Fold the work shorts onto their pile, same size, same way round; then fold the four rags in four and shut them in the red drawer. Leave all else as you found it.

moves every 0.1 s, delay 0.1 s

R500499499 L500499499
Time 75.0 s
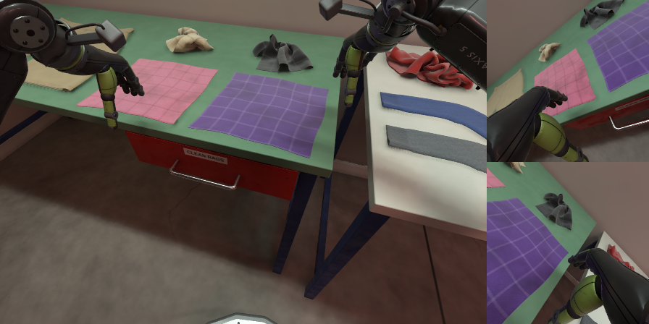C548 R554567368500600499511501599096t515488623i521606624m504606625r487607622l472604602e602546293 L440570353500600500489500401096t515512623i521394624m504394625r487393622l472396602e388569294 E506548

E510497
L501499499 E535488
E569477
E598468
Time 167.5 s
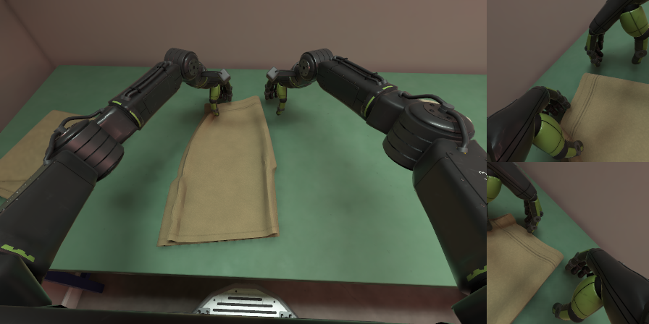C555 R524628400488599496466500594062t515508624i521585625m504585625r487586622l472588609e568568311 L484628399511599495459500409062t515491624i521414625m503415625r487415621l472412609e434578312 E502554

R498501500 L513501504
R498501499 L511502503
L508501502
R499499498 L505500500
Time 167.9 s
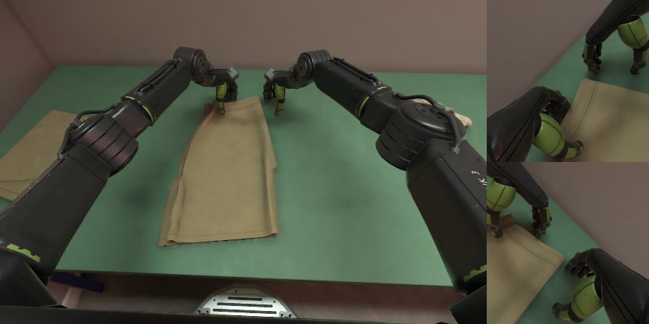C555 R524629401488599496466500594062t515508624i521585625m504585625r487586622l472588609e566568311 L488629402511599495459500409062t515491624i521414625m503415625r487415621l472412609e440576313 E502554

hold
hold
hold
hold
hold
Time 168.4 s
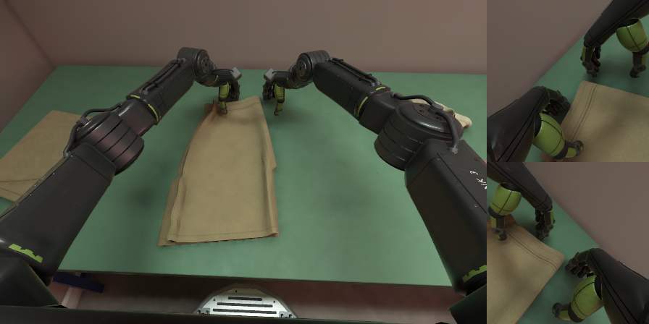C555 R523629401488599496466500594062t515508624i521585625m504585625r487586622l472588609e566568311 L489629402511599495459501409062t515491624i521414625m503415625r487415621l472412609e442576313 E502554

R501498497
hold
hold
hold
R498497498500499500500 L498497496500499501500
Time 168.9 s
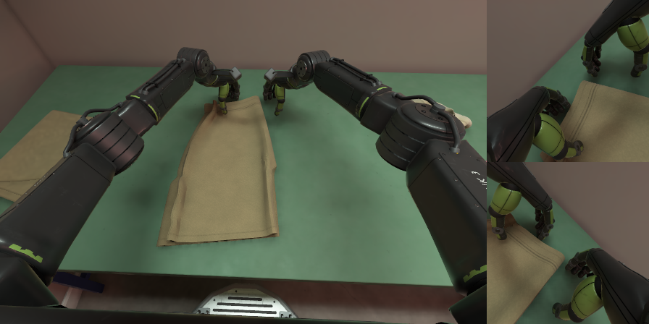C555 R524629401488599496466500594062t515508624i521585625m504585625r487586622l472588609e566568311 L489629402511599495459500409062t515491624i521414625m503415625r487415621l472412609e442576313 E502554

R496495499500498499500 L495496493500497501500
R493492500501497499500 L492496491500496501500
R491491500501496499500 L490496489501495501500
R490492500501495498500 L491496490501495501500e482502497
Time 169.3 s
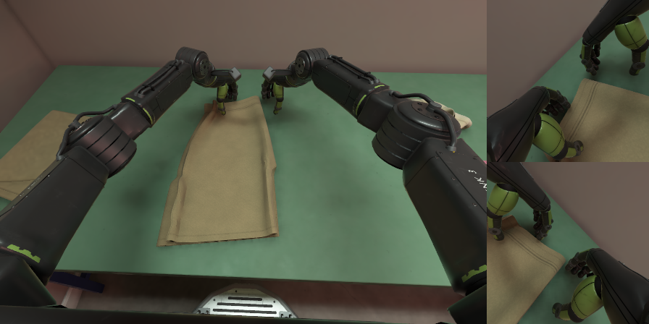C555 R522627402489599496463500593062t515508624i521585625m504585625r487586622l472588609e564568311 L487628400510599496463500407062t515491624i521414625m503415625r487415621l472412609e437577312 E502554

R490493500501495498500 L491497491500495502500
R489495501500497499500 L491497494500496501500
R489498501500498499500 L491499495500497501500
R487500500 L491500496
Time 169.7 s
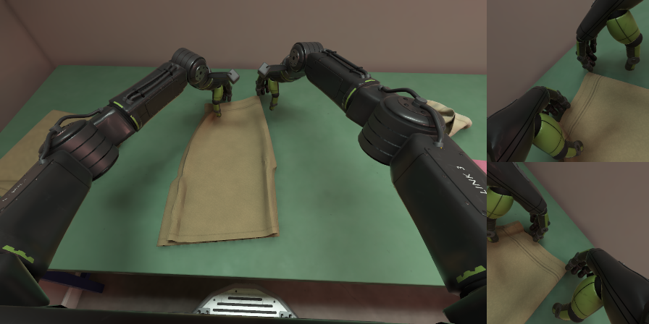C555 R518625403492600496457500590062t515508624i521585625m504585625r487586622l472588609e557566313 L483627397509600497469500405062t515491624i521414625m503415625r487415621l472412609e430579311 E502554

R487500499 L492501497
R491500497500500500500e470496498 L491502498
R496500496 L492502498
R500499496 L496501498
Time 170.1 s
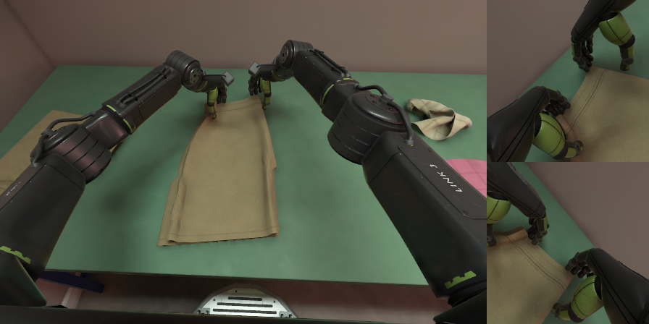C555 R512625404492600496456500590062t515508624i521585625m504585625r487586622l472588609e543564312 L479629396508600497471500404062t515491624i521414625m503415625r487415621l472412609e426580310 E502554

hold
hold
hold
hold
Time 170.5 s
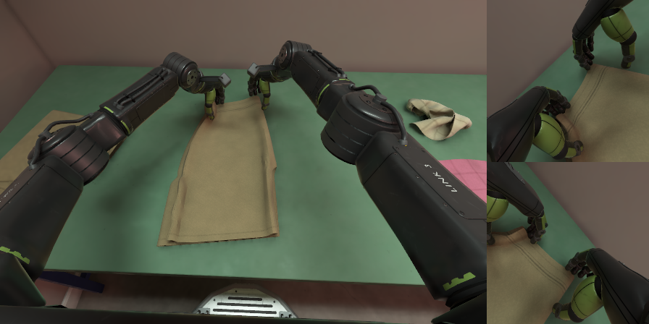C555 R512625404492600496456500590062t515508624i521585625m504585625r487586622l472588609e543564312 L478629396508600497471500404062t515491624i521414625m503415625r487415621l472412609e426580309 E502554

hold
hold
L501498498
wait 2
L501499499
hold
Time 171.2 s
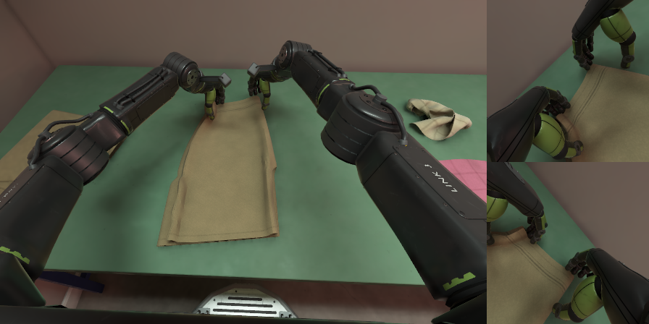C555 R512625404492600496456500590062t515508624i521585625m504585625r487586622l472588609e543564312 L478629396508600497470500404062t515491624i521414625m503415625r487415621l472412609e426580309 E502554

R501497496e505501501 L501498499
Re511504501 Le501502501
Re513506502 Le500504502
R501497497e512508502 L500498498e499507502
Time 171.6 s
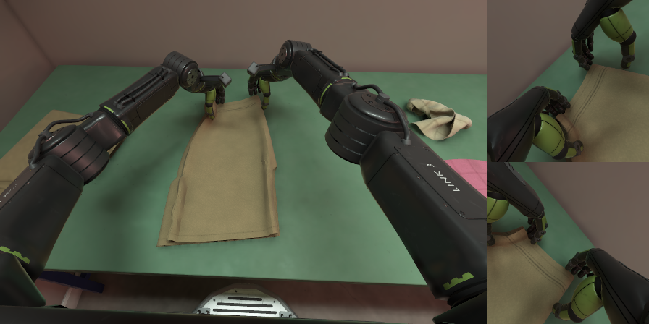C555 R512624404492600496456500590062t515508624i521585625m504585625r487586622l472588609e547565313 L479628396508600497470500404062t515491624i521414625m503415625r487415621l472412609e426580310 E502554

Re511509502 Le499509502
Re509510502 L500497499e500510503
Re507509501 Le501510503
Re506510501 Le501510503
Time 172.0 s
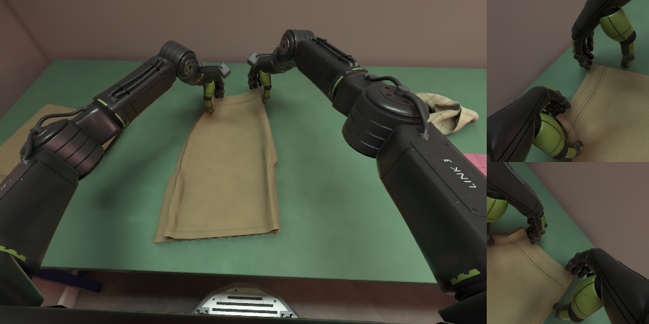C555 R512618404492600496456500590062t515508624i521585625m504585625r487586622l472588609e551561313 L478622396508600497470500404062t515491624i521414625m503415625r487415621l472412609e425577310 E502554

Re504510501 Le501510503
Re502510501 L501499498e501510502
Re500509501 Le501509502
Re499507500 Le501507502
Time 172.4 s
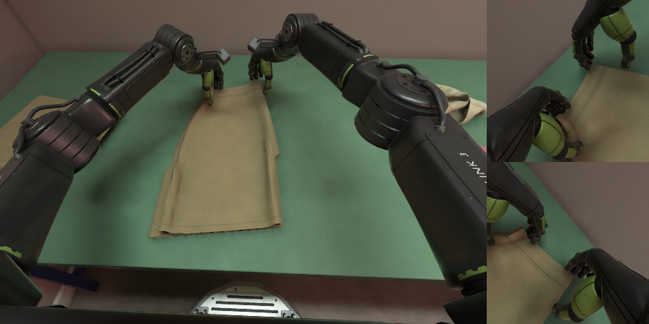C555 R512609404492600496456500590062t515508624i521585625m504585625r487586622l472588609e555557314 L478613396508600497471500404062t515491624i521414625m503415625r487415621l472412609e424573312 E502554

hold
Re498504500 L500499499e502503501
hold
hold
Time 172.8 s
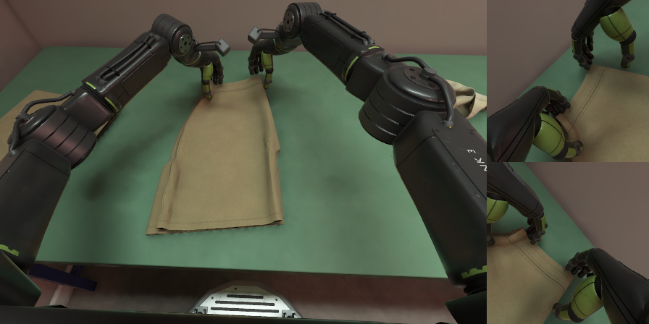C555 R512605404492600496456500590062t515508624i521585625m504585625r487586622l472588609e555555314 L478609396508600497471500404062t515491624i521414625m503415625r487415621l472412609e424571312 E502554

hold
L501499499
hold
R500500498
R498500498 L499500498
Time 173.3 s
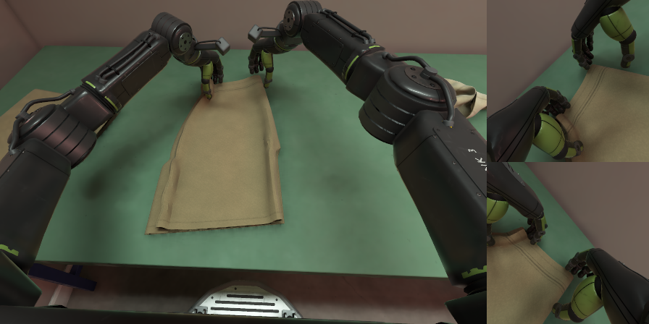C555 R512605404492600496456500590062t515508624i521585625m504585625r487586622l472588609e555555314 L478609396508600497471500404062t515491624i521414625m503415625r487415621l472412609e424571312 E502554

R495501498 L497501498
R492503499 L495502498
R492504499 L494502498
R494505498 L493503498500500499500
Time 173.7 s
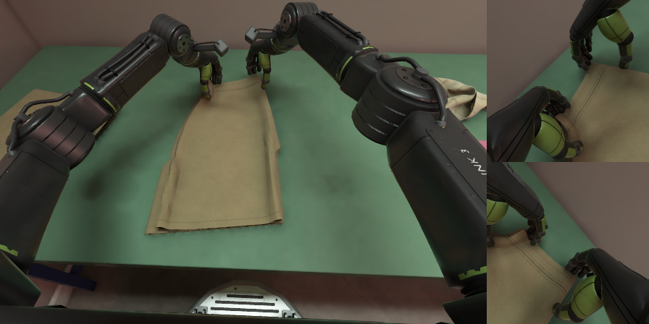C555 R510606405492600496456500590062t515508624i521585625m504585625r487586622l472588609e551555314 L477610396508600497471500404062t515491624i521414625m503415625r487415621l472412609e423572312 E502554

R497506498 L494503499
R499507497 L494503499
R500508497 L494503498
R501509497 L495503498
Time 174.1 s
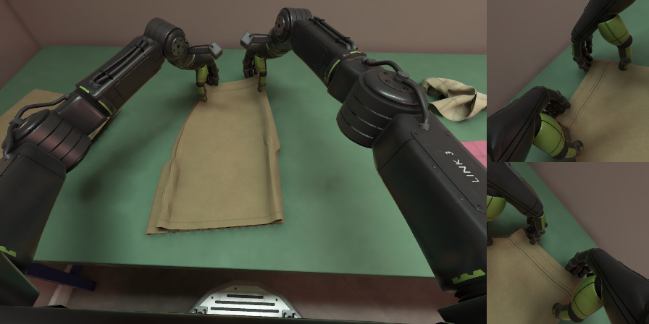C555 R508609405492600496456500590062t515508624i521585625m504585625r487586622l472588609e547557314 L474611396509600497470500404062t515491624i521414625m503415625r487415621l472412609e421573311 E502554

R500509497 L497503498
R501507497 L499503499
R501504497 L500502499
Lm501500501
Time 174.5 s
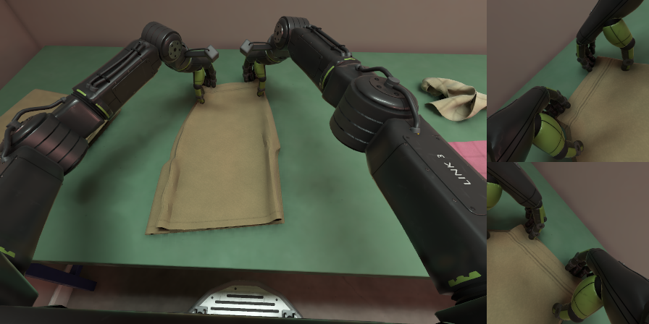C555 R508612405492600496456500590062t515508624i521585625m504585625r487586622l472588609e545558314 L473613396509600498470500404062t515491624i521414625m504415625r487414621l472412609e420574310 E502554

Rt500500501
Rt500500501
Li499501500
R501503498501500501500t500505500i500495500m500495500r500495500l500494500 Lt499495500i499505500m500505500r500505500l500506500
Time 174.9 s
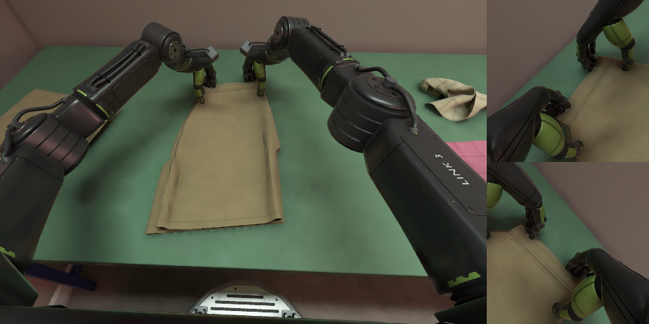C555 R508612405492600496456500590062t515509625i521585625m504585625r487586622l472588609e544558314 L473613396509600498470501404062t515491624i521414625m504415626r487414621l472412609e420574311 E502554

R501502498503500501500t500504500 L500501498501499501500
R502502497504500501500i500495500m500495500r500495500 L500501497t500495500i500505500m500505500r500505500l500506500
R502502496504500501500t500504500i500495500m500495500r500495500l500495500 L500501497501500501500t500496500i500505500m500506500r500505500l500506500
R501502496504500501500t500504500i500495500m500495500r500495500l500495500 L500502497501500501500t500496500i500505500r500505500l500506500
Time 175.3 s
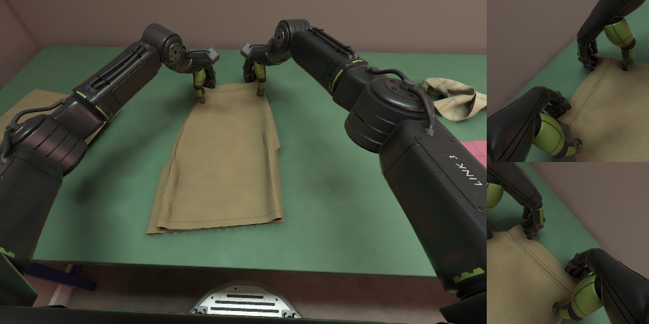C555 R508612405492600499456497590056t515510625i521580625m504581625r487581622l472582609e551559314 L473613396508600499471502404054t515488624i521418625m504419626r487419622l472419609e419574310 E502554

R501502496t500504500i500495500m500495500r500495500l500495500 L500502497t500496500i500505500m500506500r500505500l500506500
Rt500505500i500495500m500495500r500495500l500495500 L500501497t500496500i500505500m500506500r500505500l500506500
R501503497t500505500i500495500m500495500r500495500l500495500 L500501497t500495500i500505500m500506500r500505500l500506500
R501503497t500505500i500495500m500495500r500495500l500495500 Li500505500m500506499r500505500l500506500
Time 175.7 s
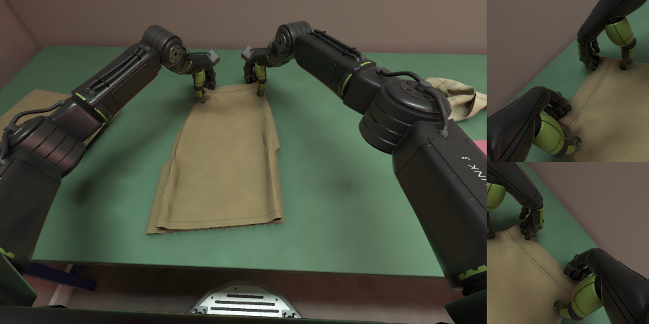C555 R508612404491600502456495590046t514513624i521573625m504574625r487574622l472574609e557560314 L473613395508600500471503404044t515484624i521423626m504426626r487426622l472428609e418574310 E502554

R502503497t501505500i500495500m500495500r500495500l500495500 L500502497t500501500i500505500m500506499r500505500l500505500
R502503497t501506500i500495500m500495500r500494500l500495500 L499502497i500505500m500506500r500505500l500505500
R502503497t501506500i500495500m500495500r500494500l500495500 L499501497i500506500m500505500r500505500l501505500
R502502497t501506500i500495500m500495500r500494500l500495500 L500501497i500506500m500505500r500505500l501505500
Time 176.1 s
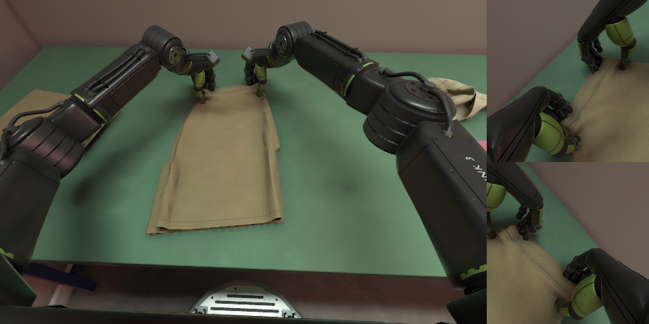C555 R508612403491600502456495590038t515515624i521569625m504569625r487569622l472569609e559560314 L473613394508600500471503404040t515484624i522427626m504432626r487431622l472434609e418575309 E502554

Rt500506500i500495500m500495500r500494500l500495500 L500502497i499506500m500506500r500505500l500505500
R501502497t500507500i500494500m500495500r500494500l500495500 L500502497i499507500m500506500r500505500l500505500
Rt500507500i500494500m500494500r500494500l500495500 L500501496i500507500m500506500r500505500l500505500
R501502497t500507500i500494500m500494500r500494499l500495500 Li500508499m500506499r500505500l500505500
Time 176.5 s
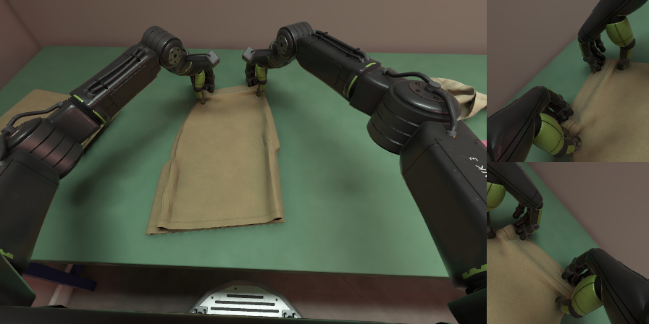C555 R509612402491600502456494590029t515519625i521563626m504563626r487561622l472562609e560560314 L473613394508600500471503404034t515485624i521434626m504438626r487438622l472441609e417575309 E502554

R502502497t500508499i500493499m500494499r500494499l501495500 L499502497i500508499m500506499r500505500l500505500
R503502497t500509499i500493499m500493499r500494500l501495500 L499502497i500508499m500506499r500506500l500505500
R503502497t500509499i500493499m500493499r500495500l500495500 L499502496m500506500r500506500l500505500
R503502497t500503500i500494500r500495500l500495500 Li499507499m500505500r500506500l500505500
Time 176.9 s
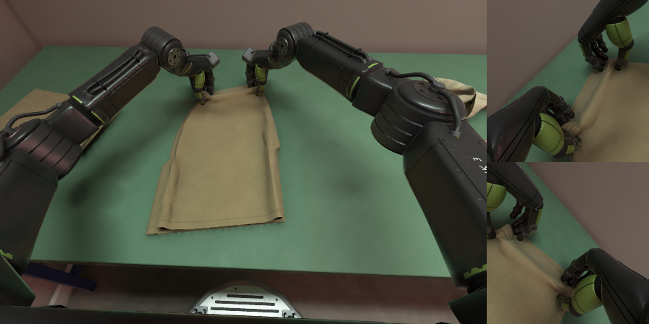C555 R509612401491600502456494590020t515523625i521558626m504559626r487555622l473557609e562560314 L473613393508600500471503404029t515485624i522439626m504444626r487444622l472446609e417575309 E502554

Ri500494500m500493499r500494500l500495500 L499502497i499507499m500506500r500506500l500504500
R503502497i500493499m500493499r500495500l500495500 L499502497i499507499m500506499r500506500
Ri500492498m500495499r500496500l500496500 L499502496i500507500m500507499r500505500
R504503497t500511498i499495498m500497498 Li500506500
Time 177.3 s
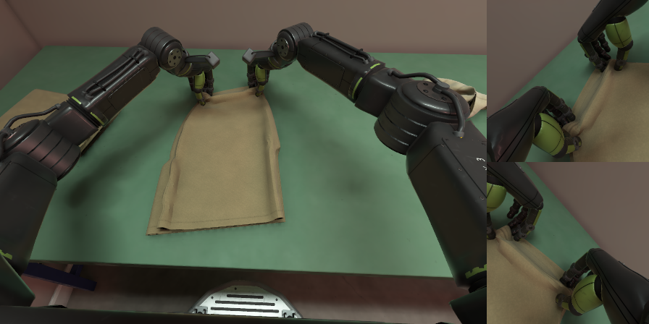C555 R509612401491600502456494590015t515523625i522552626m504555627r487548622l472550609e563560314 L473613392508600500471503404023t515485624i521444626m504449626r487452622l472451609e416575308 E502554

Rt500516497i499494497m500496497 L499502497i500508498
Lt500489499i499506498
R503502499 Lt501485499i499506498m500503498
Ri499495499 Lt501484498i499505498m500503498
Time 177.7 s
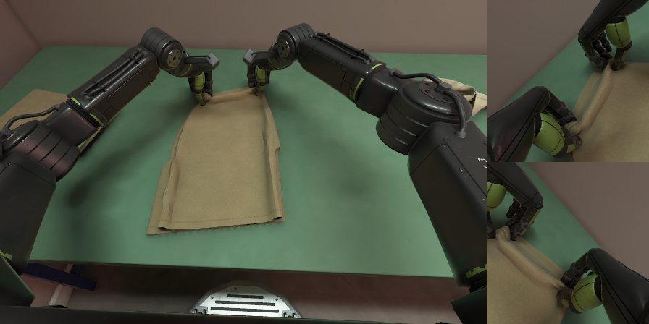C555 R509612401491600502456494590008t516529624i521550625m504554625r487547622l472549609e564560314 L473613392508600500471503404013t515478624i521450626m504452626r487453622l472451609e416575308 E502554

Lt500488498i500506498m500504498
R503502499t500510498m500496499 Lt500489498i500507497
Rt500510498i500494498
Rt500511498m500495499
hold
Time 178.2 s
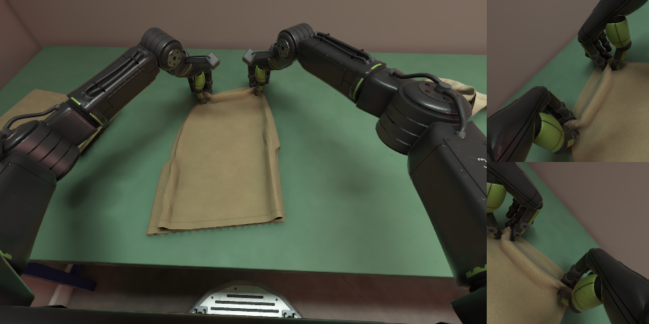C555 R509612401491600502456494590007t516530625i521549625m504554626r487547622l472549609e564560314 L473613392508600500471503404007t516474624i522451625m504452626r487453622l472451609e416575308 E502554

Ri499494498m500494498
Rt499512497i499493498
hold
Rt500515496i499492497m500494498 Lt500488498i498508497m500505498
Rt500520494i498490496m500492497 Lt500483496i498511496m501506497
Rt500521493i498489495 Lt500482496
Lt501482495i498512495
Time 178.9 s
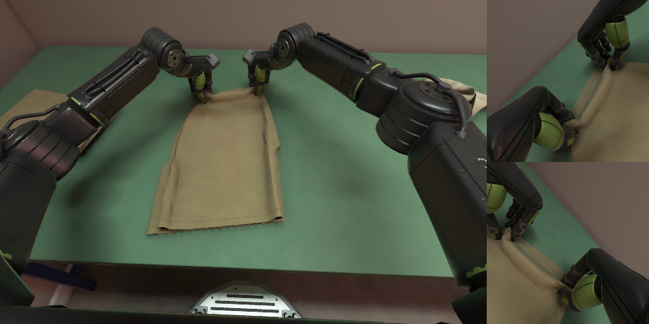C555 R509612401491600502456494590004t517532625i521548625m503552626r487547622l472549609e564560314 L473613392508600500471503404006t516472624i522451625m504452626r487453622l472451609e416575308 E502554

Lt501481495
hold
hold
R503502499
R503499497e503495500 L499498497
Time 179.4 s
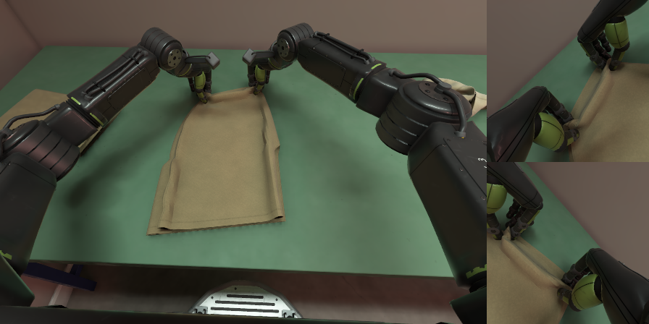C555 R509612401491600502456494590002t517533624i521549625m503552626r487547622l472549609e564560314 L473613392508600500471503404006t516472625i519452625m505452626r487453622l472451609e416575308 E502554

R504494494e508493500 L500493494
R504487491 L500487491
R503481488m501494497 L500482489
R503479487 L501480487
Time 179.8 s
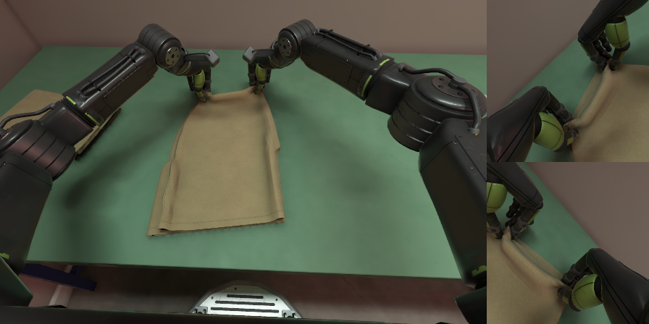C555 R509608397491600502456494590001t517533624i521549625m503550626r487547622l472549609e569557313 L473608388508600500471502404005t516472624i519452625m505452626r487453622l472451609e414574307 E502554

R503480486 L501480487
R503481486 L501481487
R503481486 L501482486
R503482485 L501483485
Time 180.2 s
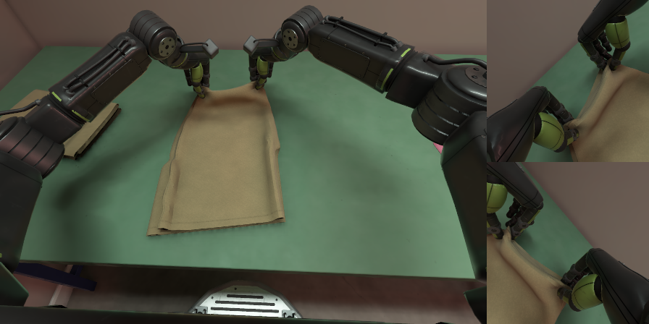C555 R510601391491600502456494590001t517533624i521549625m504550626r487547622l472549609e575553312 L474601383508600500471502404005t516472624i519452625m505452626r487453622l472451609e411572307 E502554

R503482484 L501483485
R504483484e513488496 L502483484e498498500
R503483483501499500500 L501483483e494493499
R503483482 L501484483e493491499
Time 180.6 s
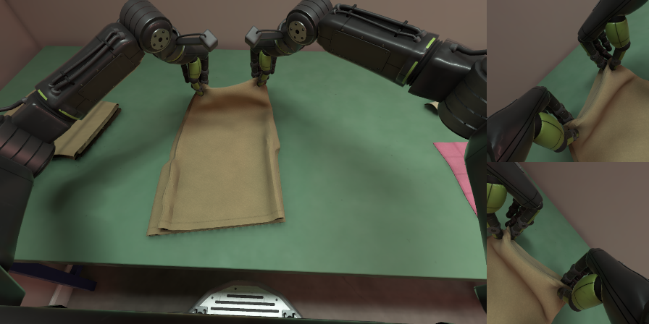C555 R510594385491600502456494590001t517533624i521549625m504550626r487547622l472549609e581548310 L474594376508600500471502404005t516472624i519452625m505452626r487453622l472451609e408570306 E502554

R504484483 L502485483e494492499
R503488486 L502489485e498496500
R503491489 L501491490
R503495494 L500495494
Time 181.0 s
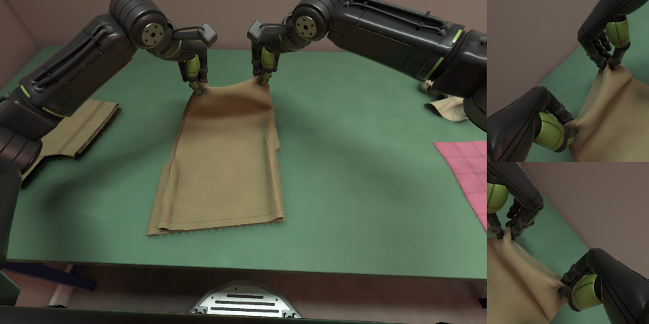C555 R511589379491600503456494589001t517533624i521549625m504550626r487547622l472549609e586545308 L475589371508600500471502404005t516472624i519452625m505452626r487453622l472451609e406568305 E502554

hold
R501498499
hold
hold
R501494495 L500494496
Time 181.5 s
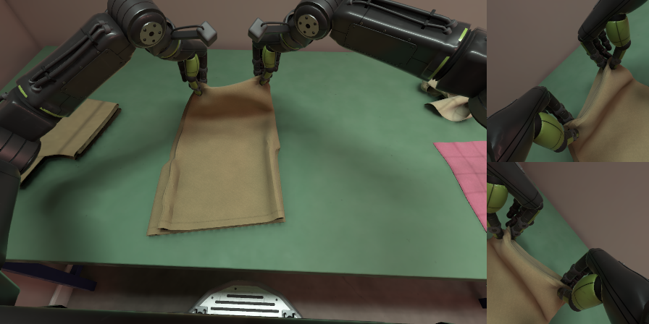C555 R511589379491600502456494589001t517533624i521549625m504550626r487547622l472549609e586545308 L475589370508600500471502404005t516472624i519452625m505452626r487453622l472451609e405568305 E502554

R502489491 L501489491
R503483486 L501483485
R503480482 L502480481
R503479479 L502479480
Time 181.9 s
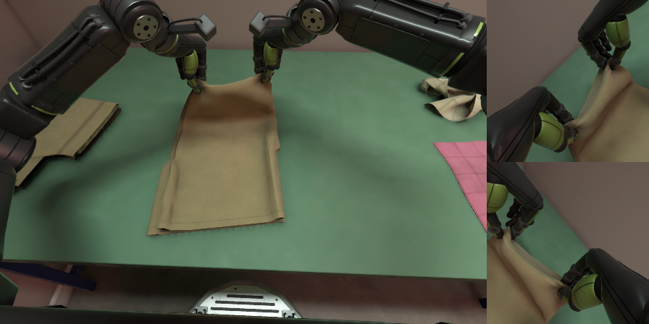C555 R511584374491600502456494590001t517533624i521549625m504550626r487547622l472549609e588543307 L475584366508600500471502404005t516472624i519452625m505452626r487453622l472451609e405567305 E502554

R504480478 L502480479
R504480478 L502482478
R503482478 L502483478
R503483477501500500500e510489492 L502483477502500500500
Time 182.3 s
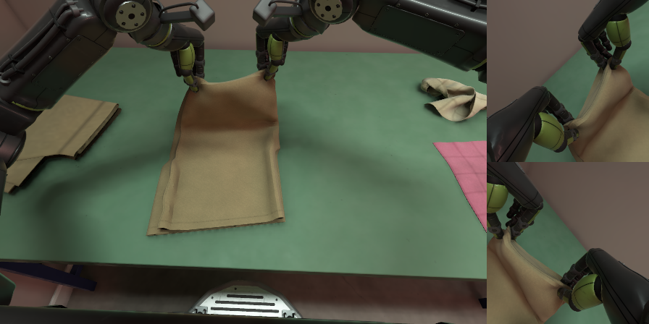C555 R512576365491600503456494590001t517533624i521549625m504550626r487547622l472549609e593539304 L476576357508600500471502404005t516472624i519452625m505452626r487453622l472451609e403564305 E502554

R504484475503500501500e513490490 L502484475504500499500
R504485474504500502500e515494489 L502485474506500498500
R504487474504500502500e514495489 L502487475506500498500
R504490478503500501500 L502491479505500499500
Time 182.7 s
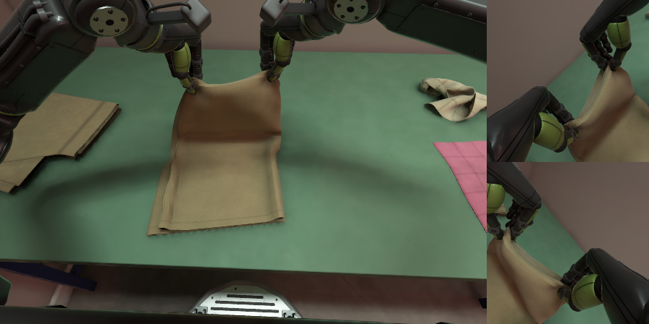C555 R513570355488599507456488589001t517533624i521549625m504549626r487547622l472549609e598535300 L477570347510599507471510405005t516472624i519452625m505452626r487453622l472451609e401562304 E502554

R503493484502500501500 L501493484503500499500
R502496492 L501496492
R501498497 L500498497
hold
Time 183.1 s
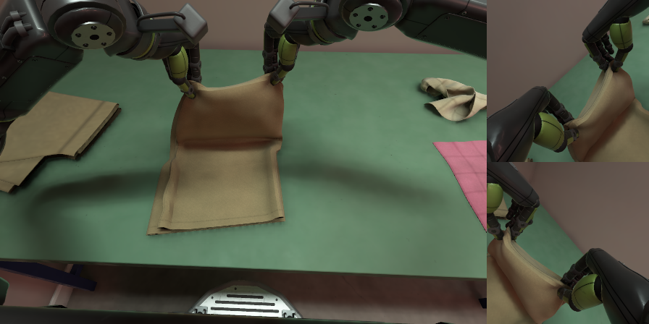C555 R514568350487599510457486589001t517533624i521549625m504549626r487547622l472549609e602534297 L478568342511599511472514405005t516472624i519452625m505452626r487453622l472451609e399561303 E502554

hold
L500499499501500500500
R501498499
R501498501 L501499500 B499500501
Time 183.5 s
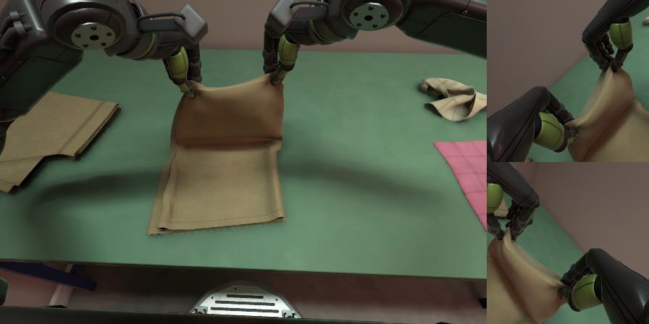C555 R514568350487599510456486589001t517533624i521549625m504549626r487547622l472549609e602534297 L478568342511599512472515405005t516472624i519452625m505452626r487453622l472451609e399561303 E502554

R502498503 L502498503500501500500 B497501502
R504499504 L503498505 B494501502
R505498505500501500500 L503498505 B493501503
R506498506 L505498507500501500500 B491501504
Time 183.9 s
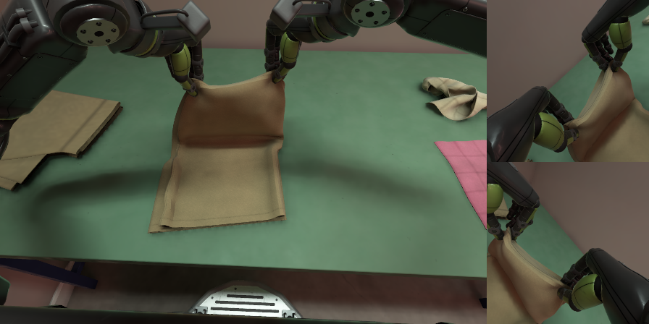C555 R515568352487599509457486589001t517533624i521549625m504549626r487547622l472549609e602534297 L479568344511599511471514405005t516472624i519452625m505452626r487453622l472451609e400561304 E502554

R507499508501501500500 L506499510 B490502505
R508500510500502500500 L507499511500501500500 B489502505
R509499511 L507498512 B487502506
R509499512500501499500 L508499514500501500500 B486502507
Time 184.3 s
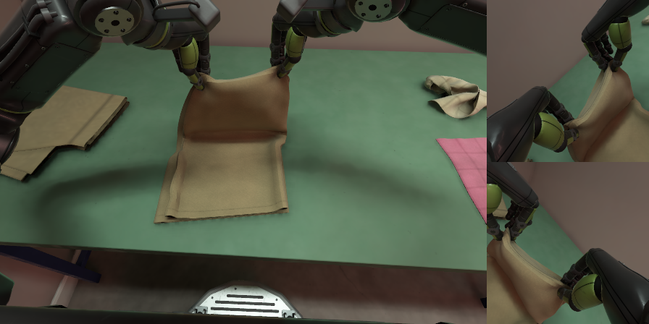C555 R519568357487599509459486590001t517533624i521549625m504549626r487547622l472549609e603535296 L482567349512599511469514406005t516472624i519452625m505452626r487453622l472451609e404561306 E502554

R510498511501502500500 L509499514501502500500 B486502507
R510499513 L509499515501502500500 B485503507
R511499514500501500500 L510499516e510495506 B484503508
R511499513500502499500 L509499515500501500500 B484503508
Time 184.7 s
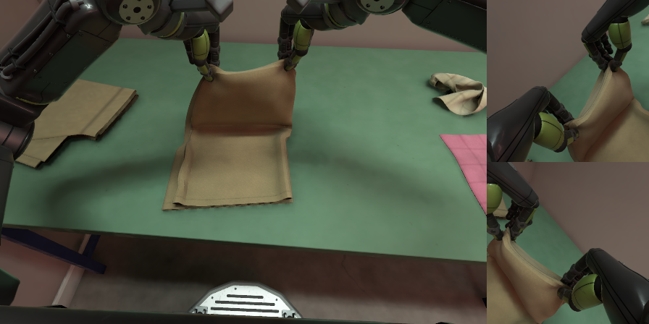C555 R522568362487599510460486591001t517533624i521549625m504549626r487547622l472549609e603536297 L486567355512599511467514407005t516472624i519452625m505452626r487453622l472451609e407561309 E502554

R511498513 L509498515500502500500 B484502508
R511499513500502500500 L509499515 B484502507
R511499512 L510499515501501500500 B485502507
R510499512501501500500 L509499514501502500500 B486503507
